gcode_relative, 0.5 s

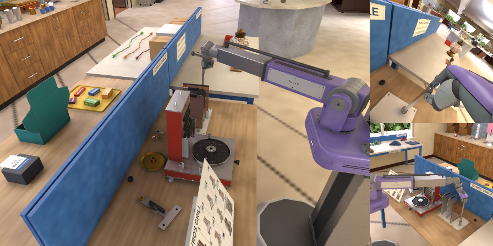R 712 -518 313, 11 1 -99, -1 -100 -1, 0, tips 16 39 122, 19 60 122, 6 34 82, -8 29 72, -16 30 63. Base. Camera 479 1007 1021, 19 -79 -59, -97 -23 -1

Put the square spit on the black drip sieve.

G91 G1 X-0.8 Y-0.2 Z55.4
M100 (middle) -0.2 -0.4 -3.0
M100 (ring) 0.3 -1.6 -4.7
M100 (little) -0.7 -0.2 -2.7
